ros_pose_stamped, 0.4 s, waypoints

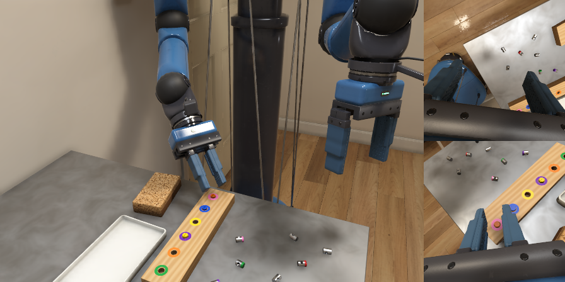R 462 -8 59, 57 53 -63, 68 -73 0, 26. L 499 241 172, 17 0 -99, 69 -71 12, 94. Camera 995 141 464, -84 -23 -49, -25 97 -3
right_pose: {position: {x: 0.4624, y: -0.0084, z: 0.0587}, orientation: {x: -0.841, y: -0.330, z: -0.400, w: 0.157}}
right_gripper: {position: 0.0256}
left_pose: {position: {x: 0.4994, y: 0.2411, z: 0.1717}, orientation: {x: 0.922, y: 0.377, z: 0.080, w: 0.032}}
left_gripper: {position: 0.0940}

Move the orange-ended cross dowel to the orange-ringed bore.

right_pose: {position: {x: 0.4633, y: -0.0076, z: 0.0412}, orientation: {x: -0.841, y: -0.330, z: -0.399, w: 0.158}}
left_pose: {position: {x: 0.5002, y: 0.2413, z: 0.1712}, orientation: {x: 0.922, y: 0.377, z: 0.080, w: 0.032}}
